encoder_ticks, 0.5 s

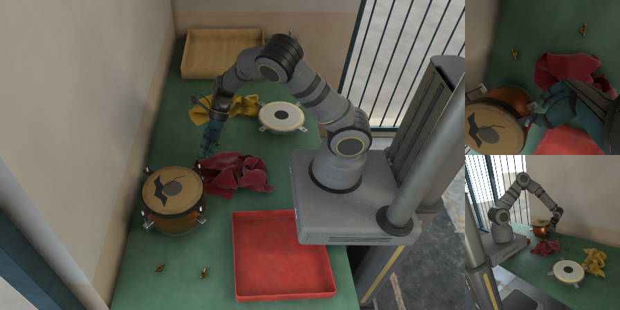R joints 7 41 -34 107 62 66 36, 448 -108 154, 38 86 -34, -13 -31 -94, 20, tips 13 23 104, 18 55 106, 3 55 105. Torso joints 586. Base. Camera 338 648 945, 1 -69 -73, -100 -2 0
2130,2509,1662,3269,2754,2799,2455,20,13,23,104,18,55,106,3,55,105,586,0,0,2048

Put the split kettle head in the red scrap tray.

2147,2455,1679,3429,2912,2756,2416,20,13,22,105,18,56,105,3,56,105,587,0,0,2048
